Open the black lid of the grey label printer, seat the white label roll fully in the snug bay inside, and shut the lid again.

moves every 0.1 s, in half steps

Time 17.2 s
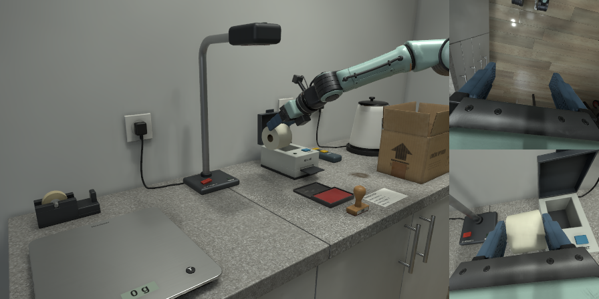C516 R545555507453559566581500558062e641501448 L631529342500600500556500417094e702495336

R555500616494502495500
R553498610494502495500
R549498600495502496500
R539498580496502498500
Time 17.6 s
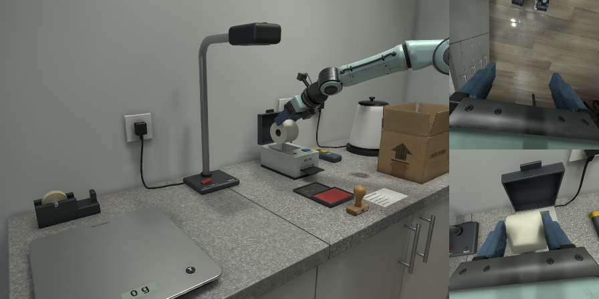C516 R554555526456563564582500557062e643501451 L631529342500600500556500417094e702495336

R528498556
R514500530
hold
R500498500
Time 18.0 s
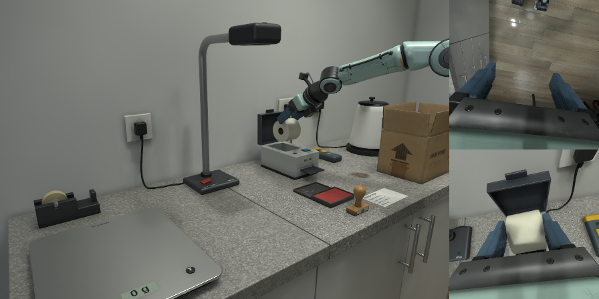C516 R557555532456564563582500557062e643502453 L631529342500600500556500417094e702495336

hold
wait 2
R500506503
R496514505
R496530508
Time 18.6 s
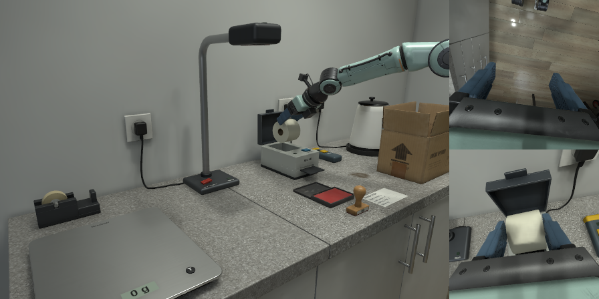C516 R556557532456564563582500557062e642502453 L631529342500600500556500417094e702495336

R496544508
R496556505499500498500
R497564502
R498562501
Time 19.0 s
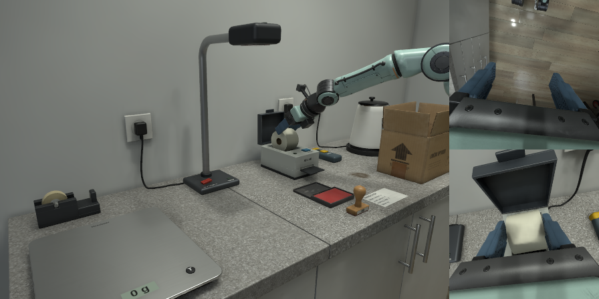C516 R556567533457564563582500557062e639505455 L631529342500600500556500417094e702495336

R502562499
R500552497
R502542499
R500528500
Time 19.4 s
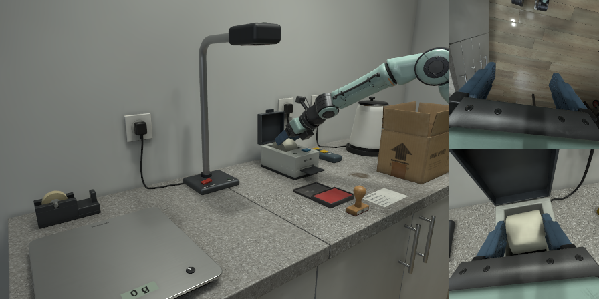C516 R556576533457564563582500557062e636507456 L631529342500600500556500417094e702495336

R500516500500500500514
hold
hold
hold
R500498500
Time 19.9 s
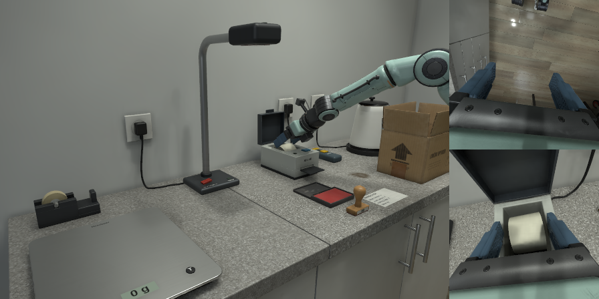C516 R556577533457564563582500557076e636508456 L631529342500600500556500417094e702495336

R500484500
R500468500
R500454500
R500454500
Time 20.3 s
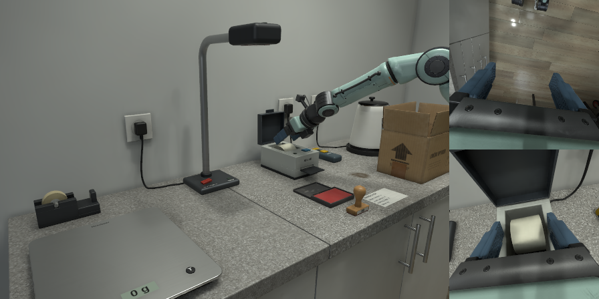C516 R556573533457564563582500557076e637507455 L631529342500600500556500417094e702495336

R500468500
R500486500
hold
hold
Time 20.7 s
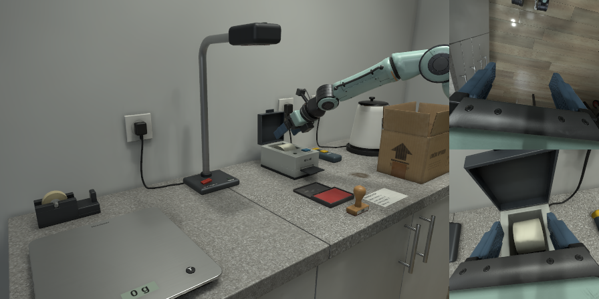C516 R556569533457564563582500557076e638506455 L631529342500600500556500417094e702495336

hold
R500484503
R497464507501500502500
R492432513504500502500
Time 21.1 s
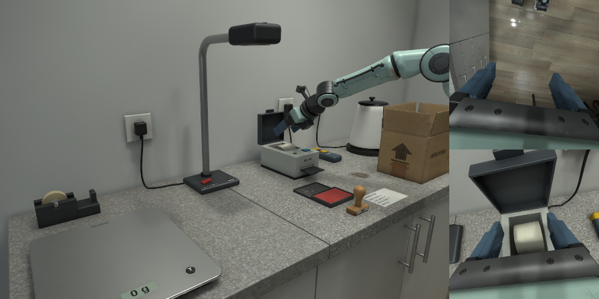C516 R555565534456564563582500557076e639505455 L631529342500600500556500417094e702495336

R487410516504500502500
R482398527505500504500
R475406537506500505500
R465434554510500507500
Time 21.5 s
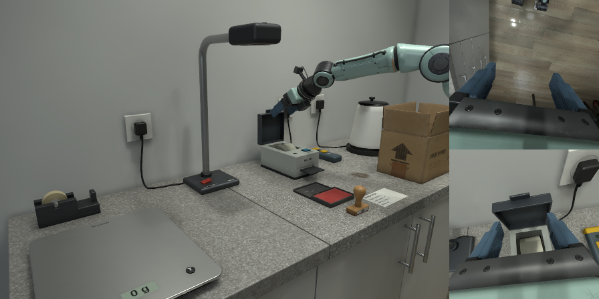C516 R552548539455560566582500557076e639506456 L631529342500600500556500417094e702495336

R456462566514500510500
R454490570514500510500
R456506566514500510500
R469518546510500507500
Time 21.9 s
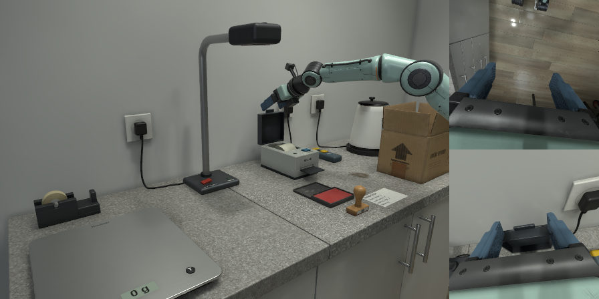C516 R544546551452553570582500557076e632515463 L631529342500600500556500417094e702495336

R485526523
R504524492501500502500
R520518466496500498500
R537520445491500494500
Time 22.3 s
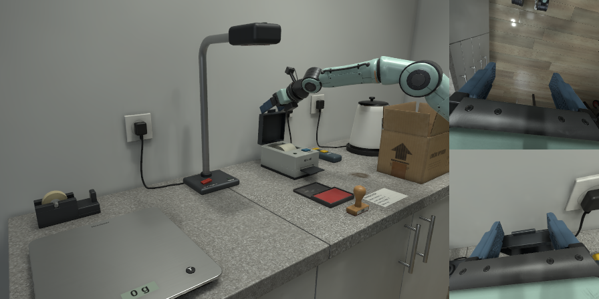C516 R545548550451551571582500557076e632515463 L631529342500600500556500417094e702495336

R545532432489500491500
R548546429487500489500
R546558430486500490500
R543566436486500490500
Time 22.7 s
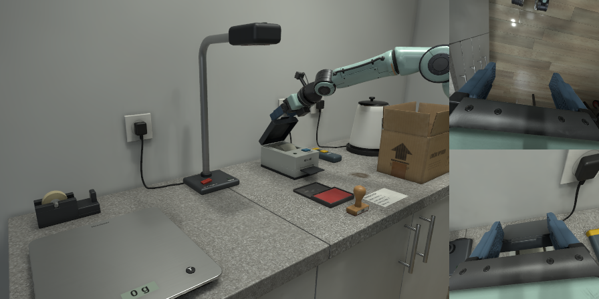C516 R553555537454558567582500557076e639506455 L631529342500600500556500417094e702495336

R540566439489500491500
R536568447489502491500
R529568458489500491500
R519564472490500493500
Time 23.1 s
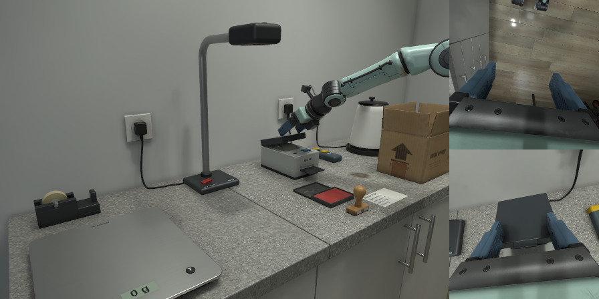C516 R559567528457565563582500557076e642502452 L631529342500600500556500417094e702495336

R513556481
R507544490
R504534492
R504532495
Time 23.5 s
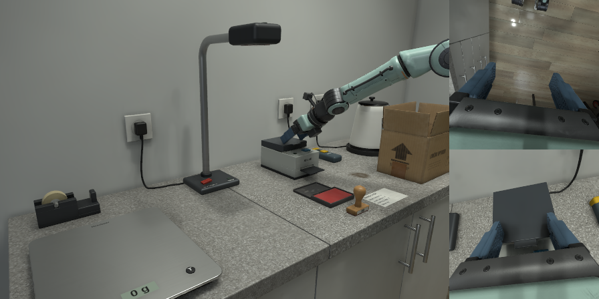C516 R561572526457565563582500557076e641502452 L631529342500600500556500417094e702495336

R500536497
hold
hold
hold
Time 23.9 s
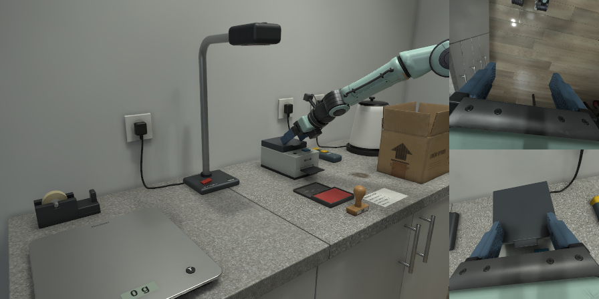C516 R561573526457564563582500557076e641502452 L631529342500600500556500417094e702495336

R500520500
R500508500
R504486495
R507460490496500498508
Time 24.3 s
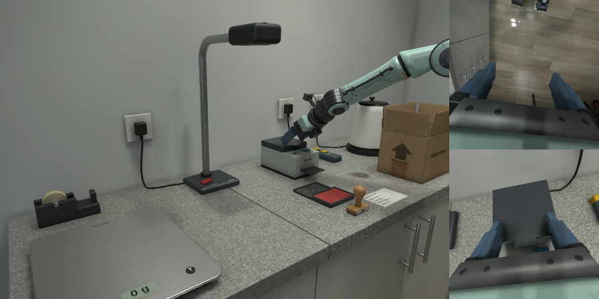C516 R561572526458566562582500557078e642502451 L631529342500600500556500417094e702495336

R519432475
R529420458500500500507
R537422442
R540430439499500498503
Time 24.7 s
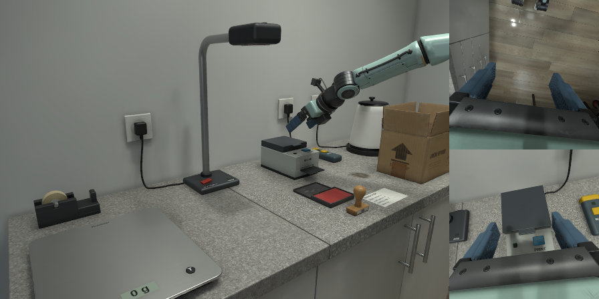C516 R566558518458566562582500557094e651496447 L631529342500600500556500417094e702495336

R536446450
R525462463e538482473
R513482481
hold
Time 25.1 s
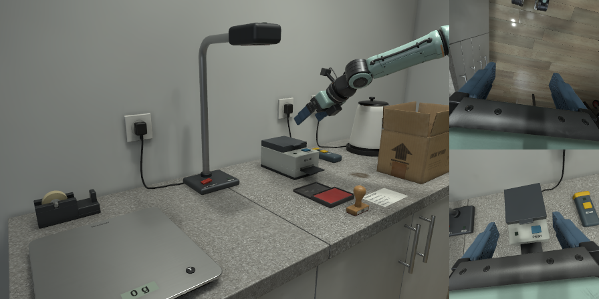C516 R570552512458567561582500557094e659492442 L631529342500600500556500417094e702495336

R502500499
R500500500
hold
hold
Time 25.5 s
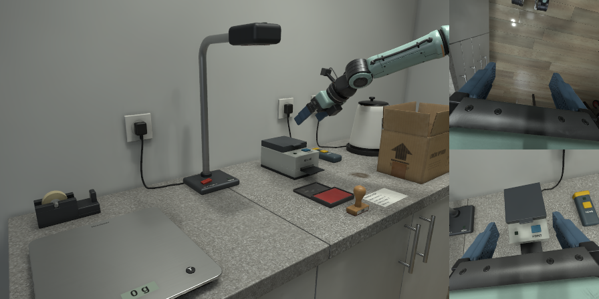C516 R571552512458567561582500557094e659492442 L631529342500600500556500417094e702495336

hold
hold
hold
hold
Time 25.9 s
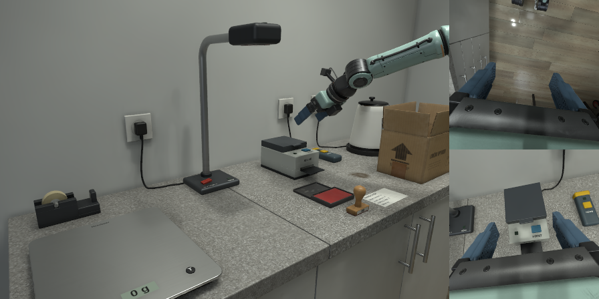C516 R571552512458567561582500557094e659492442 L631529342500600500556500417094e702495336

done
